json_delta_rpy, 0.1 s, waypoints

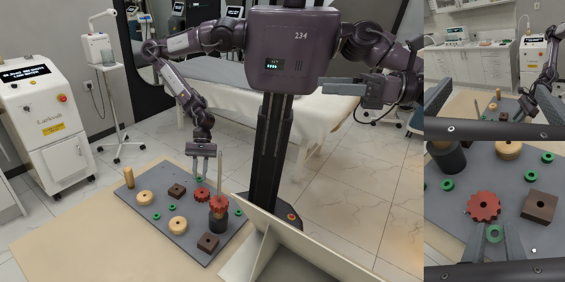R 372 -238 860, 67 11 -74, 16 -99 0, 22. L 449 83 1259, -4 -100 -7, -98 6 -21, 110. Base. Camera 1015 -24 1448, -81 -21 -54, -26 97 1

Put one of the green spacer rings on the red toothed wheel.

{"right": {"position": {"x": 23.6, "y": 5.1, "z": 88.0}, "rotation": {"roll": -0.3, "pitch": 0.1, "yaw": 0.0}, "grip": 0.00}, "left": {"position": {"x": 0.7, "y": 0.2, "z": -0.3}}, "base": {"forward": 0.5, "left": 0.4, "turn_left": 0.0}}
